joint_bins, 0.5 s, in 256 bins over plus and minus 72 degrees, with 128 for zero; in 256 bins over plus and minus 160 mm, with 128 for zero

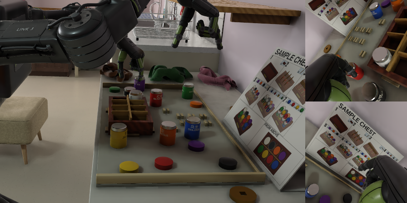R joints 97 33 -61 84 -116 98 -138, 580 -181 1072, 0 0 -100, 100 0 0, 72, tips 15 -12 123, 15 105 124, 6 43 75, -10 40 66, -21 39 60. L joints 89 61 -84 126 71 -64 38, 438 168 890, 0 0 -100, -86 51 0, 37, tips 15 -11 124, 15 -82 126, 6 -44 74, -10 -40 66, -22 -39 59. Torso joints 306. Base. Camera 347 -1031 1208, 14 94 -32, 99 -12 6

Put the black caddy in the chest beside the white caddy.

128 128 128 128 128 128 128 191 128 128 128 128 128 128 128 128 128 128 128 128 128 128 128 123 128 126 129 122 131 130 98 128 128 128 128 128 128 128 128 128 128 128 128 128 128 128 128 128 128 128
